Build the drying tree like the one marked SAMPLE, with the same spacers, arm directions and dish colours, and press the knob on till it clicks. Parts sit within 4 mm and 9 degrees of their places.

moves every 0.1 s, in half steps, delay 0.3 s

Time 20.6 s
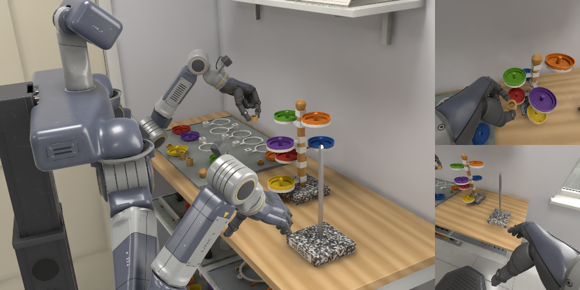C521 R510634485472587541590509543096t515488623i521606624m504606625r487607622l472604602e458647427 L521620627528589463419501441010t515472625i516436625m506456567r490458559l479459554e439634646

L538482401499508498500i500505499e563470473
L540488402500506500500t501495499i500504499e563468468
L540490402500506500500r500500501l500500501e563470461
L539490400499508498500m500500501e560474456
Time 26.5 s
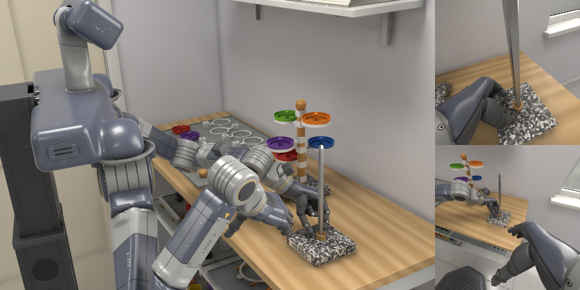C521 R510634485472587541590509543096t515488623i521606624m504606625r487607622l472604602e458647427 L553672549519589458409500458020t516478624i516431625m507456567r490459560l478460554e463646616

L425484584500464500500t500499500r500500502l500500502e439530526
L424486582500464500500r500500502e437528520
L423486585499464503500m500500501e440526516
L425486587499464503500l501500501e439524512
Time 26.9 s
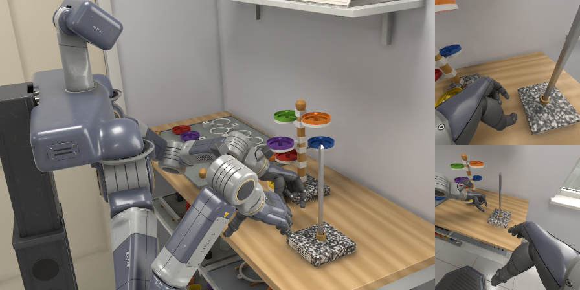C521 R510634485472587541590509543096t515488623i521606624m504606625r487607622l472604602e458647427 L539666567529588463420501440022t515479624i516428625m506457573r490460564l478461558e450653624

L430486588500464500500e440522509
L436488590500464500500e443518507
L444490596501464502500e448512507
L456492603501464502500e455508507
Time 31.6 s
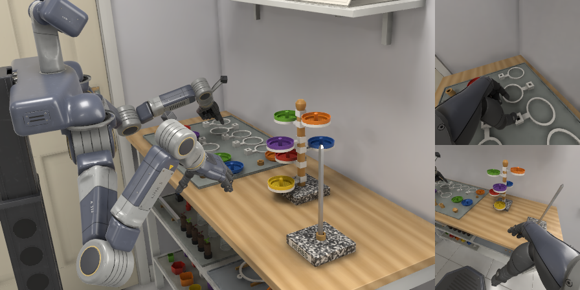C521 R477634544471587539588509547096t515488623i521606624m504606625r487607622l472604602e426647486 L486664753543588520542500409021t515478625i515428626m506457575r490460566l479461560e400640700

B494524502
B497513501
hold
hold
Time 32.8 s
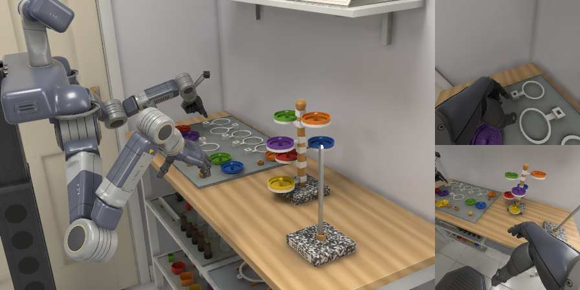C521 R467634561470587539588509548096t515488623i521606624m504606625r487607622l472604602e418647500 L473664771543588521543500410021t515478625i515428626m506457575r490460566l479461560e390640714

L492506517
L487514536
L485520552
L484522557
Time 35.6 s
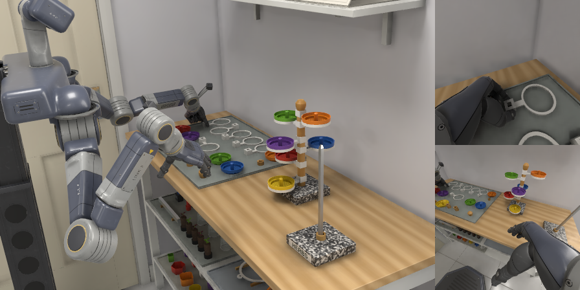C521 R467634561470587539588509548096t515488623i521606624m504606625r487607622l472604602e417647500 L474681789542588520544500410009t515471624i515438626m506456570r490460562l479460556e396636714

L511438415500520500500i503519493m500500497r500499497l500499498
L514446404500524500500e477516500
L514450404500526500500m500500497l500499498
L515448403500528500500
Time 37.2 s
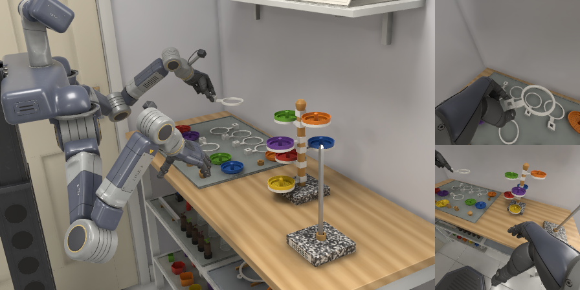C521 R467634561470587539588509548096t515488623i521606624m504606625r487607622l472604602e418647500 L488629718545588486470500405010t515471624i515438626m507455563r490457555l478458551e397631716

L519438413500534500500
L521438412499532498500
L520440410497532499500e546456479
L517440414498532501500e543452478
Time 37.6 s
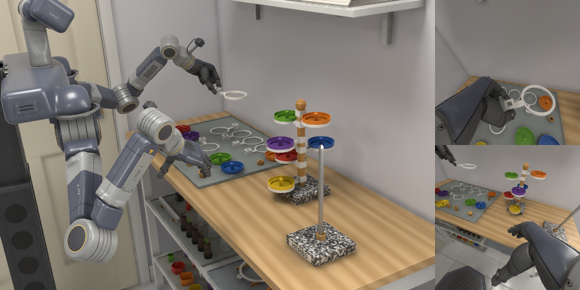C521 R467634561470587539588509548096t515488623i521606624m504606625r487607622l472604602e418647500 L492616698540589476447501415010t515471624i515438626m507455563r490457555l478458551e406623714

L515444422500530500500e541456475
L514454432499526498500e533462477
L508468453499518498500e523478481
L505480474500510500500e517486485
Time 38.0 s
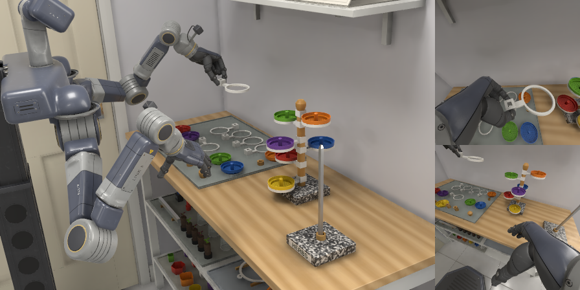C521 R467634561470587539588509548096t515488623i521606624m504606625r487607622l472604602e417647500 L496603679532589466428500431010t515471624i515438626m507455563r490457555l478458551e416613709

L501490490e507494493
L496496498499502498500e500500500
hold
hold
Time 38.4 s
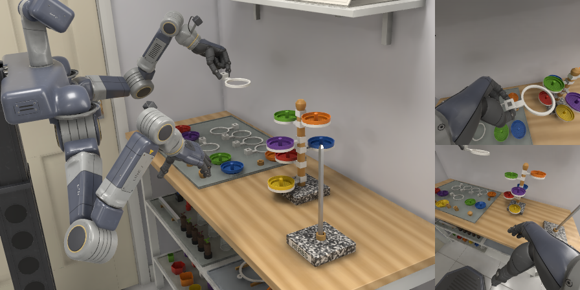C521 R467634561470587539588509548096t515488623i521606624m504606625r487607622l472604602e417647500 L499597669528589463420500440010t515471624i515438626m507455563r490457555l478458551e420609705

hold
hold
hold
L498498504
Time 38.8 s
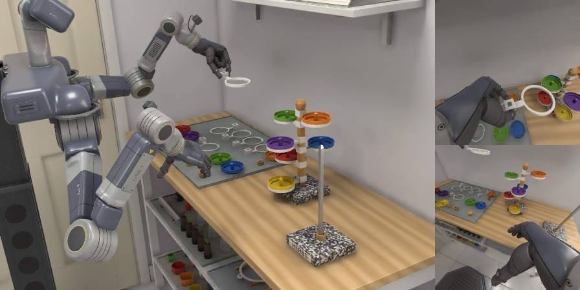C521 R467634561470587539588509548096t515488623i521606624m504606625r487607622l472604602e417647500 L499597669528588462420500440010t515471624i515438626m507455563r490457555l478458551e419609706

hold
L497498502
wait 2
B501498500
B502491499
L497500499 B504480498
B506469497
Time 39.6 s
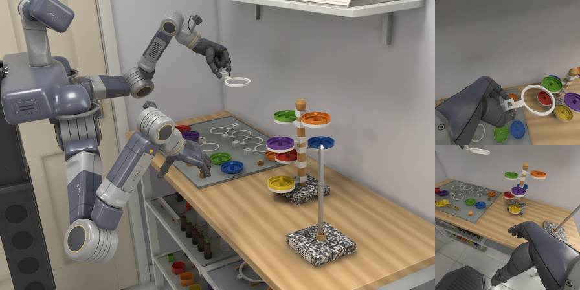C521 R467634561470587539588509548096t515488623i521606624m504606625r487607622l472604602e418647500 L499597670528588462420500440010t515471624i515438626m507455563r490457555l478458551e420609706

B509460497
B511453496
B512447495
B512442494
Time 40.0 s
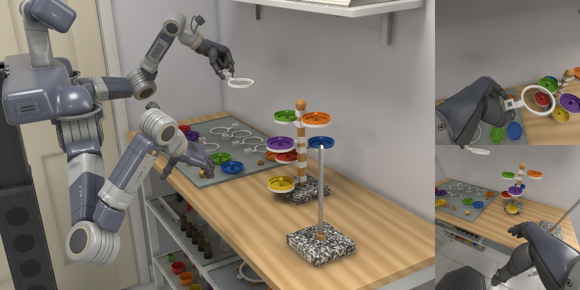C521 R472634553471587539588509547096t515488623i521606624m504606625r487607622l472604602e424647489 L504597661528588462420500441010t515471624i515438626m507455563r490457555l478458551e427609695

B513439494
B514438494
B513438494
B513440495
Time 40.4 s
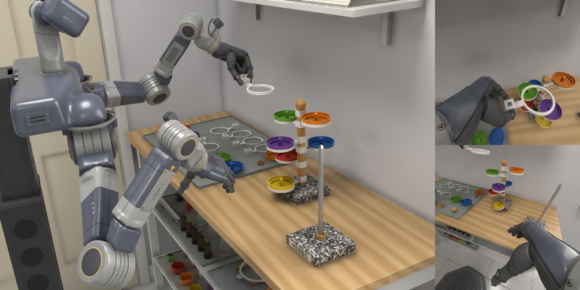C521 R485634530471587540589509546096t515488623i521606624m504606625r487607622l472604602e436647467 L519597638527588462419500442010t515471624i515438626m507455563r490457555l478458551e443609673

B512445495
B511451495
B509458496
B507466497
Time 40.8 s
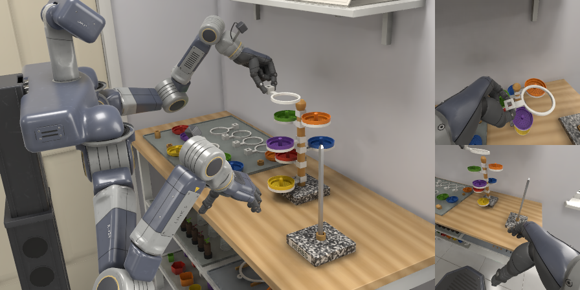C521 R499634505472587541589509544096t515488623i521606624m504606625r487607622l472604602e449647444 L535597612527588462418500443010t515471624i515438626m507455563r490457555l478458551e459609649

B505475498
B503485499
hold
hold
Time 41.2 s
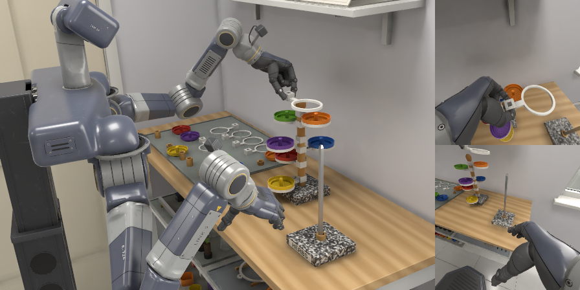C521 R508634489472587541590509543096t515488623i521606624m504606625r487607622l472604602e456647430 L545597595526588461417500444010t515471624i515438626m507455563r490457555l478458551e468609635

L498502482500502500500 B500500500
L507506451500504500500
L515510415500506500500
L519514399500506500500
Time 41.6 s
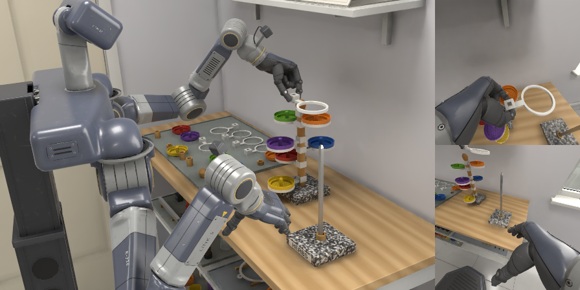C521 R509634487472587541590509543096t515488623i521606624m504606625r487607622l472604602e457647429 L546597594526588461417500444010t515471624i515438626m507455563r490457555l478458551e469609633

L519516394500506500500e534490448
L517514395499508498500
L516514396499508498500
L517514395499508498500
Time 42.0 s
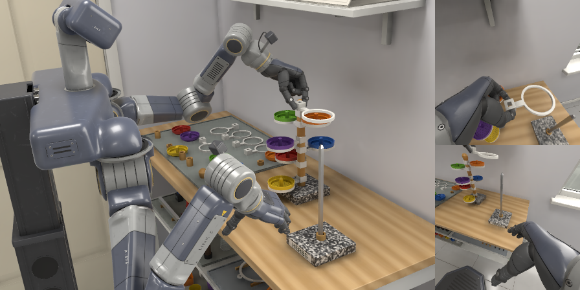C521 R509634486472587541590509543096t515488623i521606624m504606625r487607622l472604602e457647428 L550600575524588460415500448010t515471624i515438626m507455563r490457555l478458551e477608623

L518514400500508500500
L514512409500506500500e520488441
L508508436499504498500e512490459
L504504465499502498500
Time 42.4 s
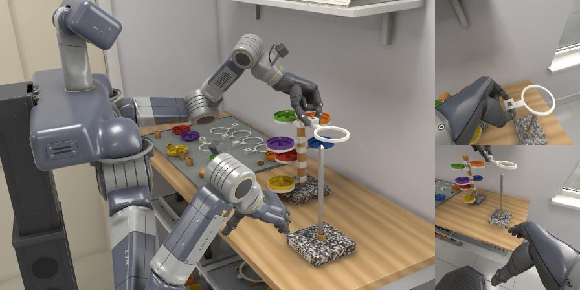C521 R509634487472587541590509543096t515488623i521606624m504606625r487607622l472604602e457647428 L554603552522588458412500453010t515471624i515438626m507455563r490457555l478458551e483607609

L500502486
L499498494
hold
hold
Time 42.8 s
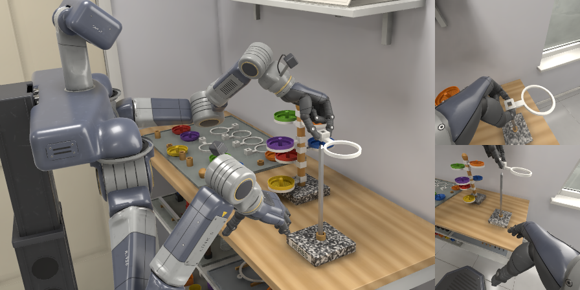C521 R509634486472587541590509543096t515488623i521606624m504606625r487607622l472604602e457647428 L557605539521588458410500456010t515471624i515438626m507455563r490457555l478458551e485605602

hold
hold
hold
L495498503
hold
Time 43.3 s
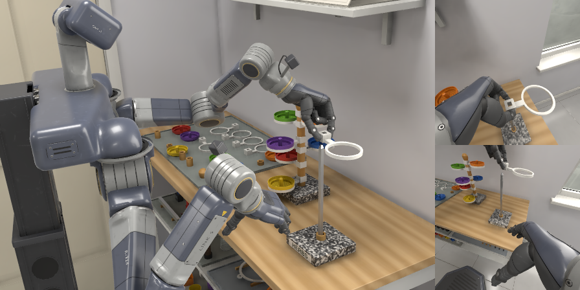C521 R509634486472587541590509543096t515488623i521606624m504606625r487607622l472604602e457647428 L557605538521588458410500456010t515471624i515438626m507455563r490457555l478458551e485605602

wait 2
L493508511495500496500
L490520518491498494500
L491528515
L494534506
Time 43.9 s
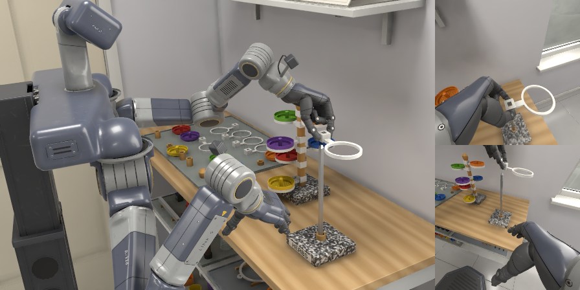C521 R509634486472587541590509543096t515488623i521606624m504606625r487607622l472604602e457647428 L556605539521588457410500456010t515471624i515438626m507455563r490457555l478458551e484607603

L497544502
L498556501e490534511
L497576502e485544514
L498592504e480558513
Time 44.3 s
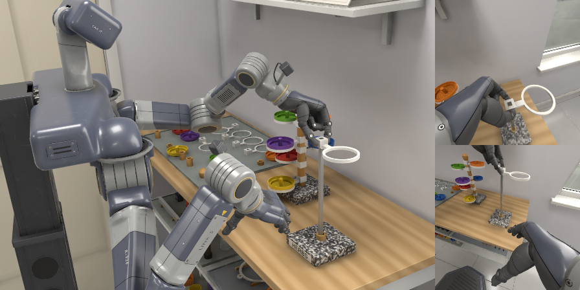C521 R509634487472587541590509543096t515488623i521606624m504606625r487607622l472604602e457647428 L556612541524586454411501455010t516471624i515438625m507455563r490457555l478458551e483614607

L498600504e477560512
L497602502e475558509
L497602502e474556507
L497602502e472554504
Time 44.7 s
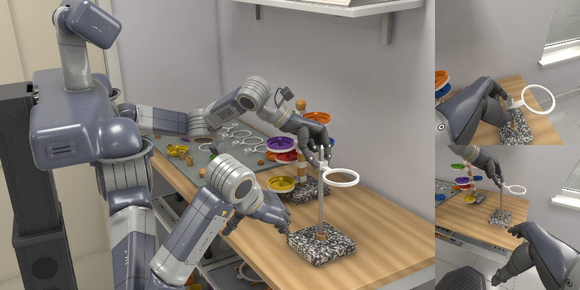C521 R509634486472587541590509543096t515488623i521606624m504606625r487607622l472604602e457647428 L556630541524586455411501455010t516471624i515438625m507455563r490457555l478458551e479625609

L497600502e472550501
L498596501e473546498
L497582502e477538498
L497564502e482528497
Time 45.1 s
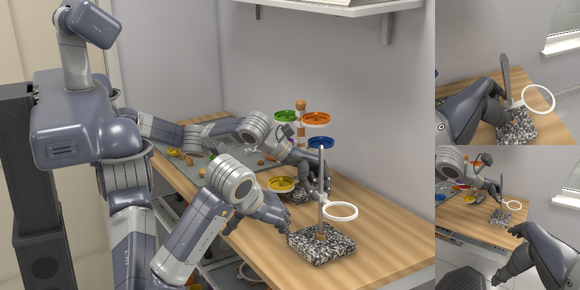C521 R509634486472587541590509543096t515488623i521606624m504606625r487607622l472604602e457647428 L555653541524586455411501455010t516471624i515438625m507455563r490457555l478458551e472637611

L499544503e487518498
L497530502e492510498
L497514502
hold
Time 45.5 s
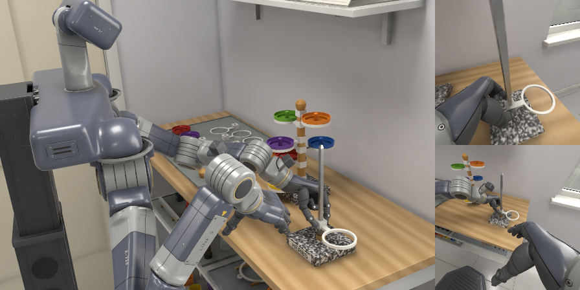C521 R509634486472587541590509543096t515488623i521606624m504606625r487607622l472604602e457647428 L556670541523586455411501455010t516471624i515438625m507455563r490457555l478458551e468644610

hold
Lt500486496i502514495
L498498501t500495499i501505499
L498496501t500501500i500499500
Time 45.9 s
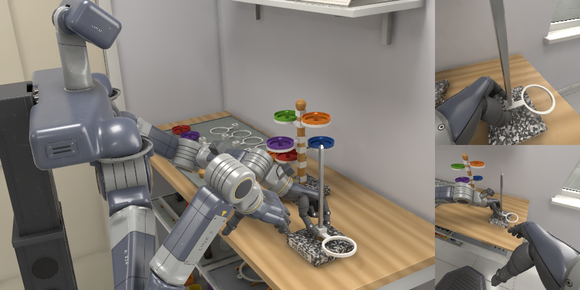C521 R509634486472587541590509543096t515488623i521606624m504606625r487607622l472604602e457647428 L556672541524586455411501455010t516471624i515438625m507455563r490457555l478458551e467644610

L496492505t500502500i500498500
L486480523t500503500i500497500
L474462542t500504500i500496500
L457446555497496499500t500506500i500493500m500501505r500502504l500502504
L443434559t500502500i500495500m500502507l500501503e474498549
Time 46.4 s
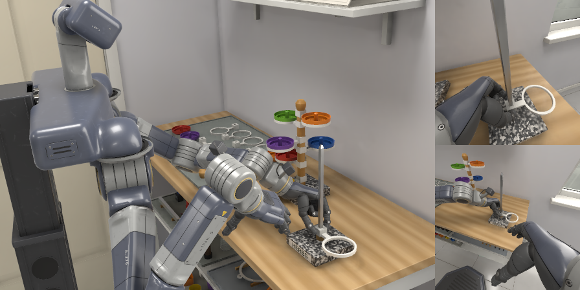C521 R509634486472587541590509543096t515488623i521606624m504606625r487607622l472604602e457647428 L555670543524586455411501455014t516474624i515436626m507455563r490457555l478458551e467645612

L433428556500494500500t499501500m500502508r500502507l501502506e477492547
L430426550500492500500t499499500m500500506r500500504l501500503e479490539
L430426550500492500500r500500502l500500503
L429430556498492501500r500500502l500500502
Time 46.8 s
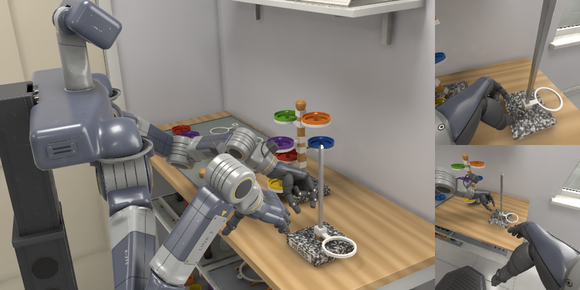C521 R509634487472587541590509543096t515488623i521606624m504606625r487607622l472604602e457647428 L544657555526585455412501452020t516478624i515429626m507457570r490459560l478460555e461645622

L428440566498494501500m499500502
L430452577500496500500t500499500r500500502e456498546
L435466585500496500500r500500502l501500501e441504549
L439476592498498501500t500499500i500502500r500501502l501501501e426514544
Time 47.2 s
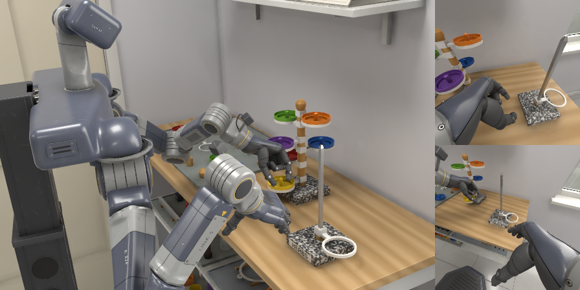C521 R509634486472587541590509543096t515488623i521606624m504606625r487607622l472604602e457647428 L529643567529585456416501446020t515478624i515429626m506457573r490459564l478460558e455644629

L443488597497498499500i500501500e412522533
L447496601t500499500i500502500e404526524
L450500602i499500500e405526514
L453502602i500501500e409526505
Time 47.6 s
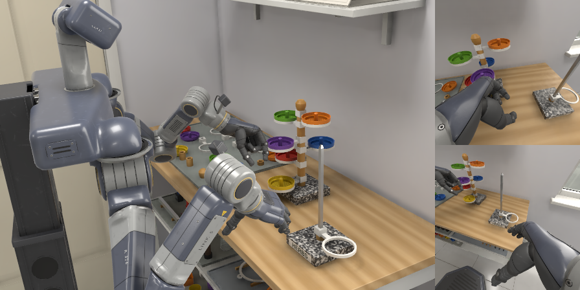C521 R509634487472587541590509543096t515488623i521606624m504606625r487607622l472604602e457647428 L516637587531584456417501444018t515477624i516430626m506457574r490460566l479461559e439647638

L453504602497500499500e414524497
L453502602i500501500e422520492
L451504603e432514488
L452504601500500500500t500499500i500502500e442508489
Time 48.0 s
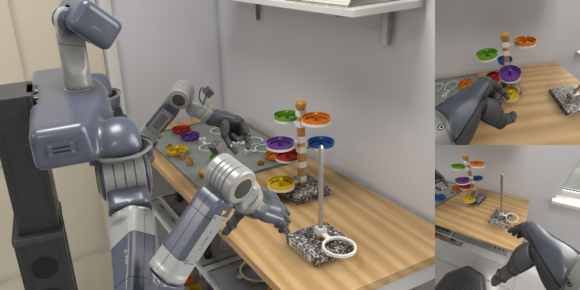C521 R509634487472587541590509543096t515488623i521606624m504606625r487607622l472604602e457647428 L506638609531583455417501444017t515476624i516430626m506457574r490460566l479461559e418653640

L452504601497500499500i500501500e451506490
L452506601i500502500e458502493
L449510600500498500500i499500500e464500494
L448512598500496500500i499501500e466498495
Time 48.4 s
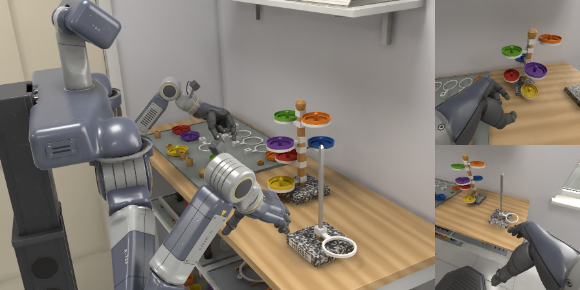C521 R509634487472587541590509543096t515488623i521606624m504606625r487607622l472604602e457647428 L496639631532582453417500444016t515475624i516431626m506457574r490460566l479461559e405655637

L447516597499494498500t500499500e471498495
L446522595499492498500e472498494
L445526593499492498500
L442528592500490500500t499499500
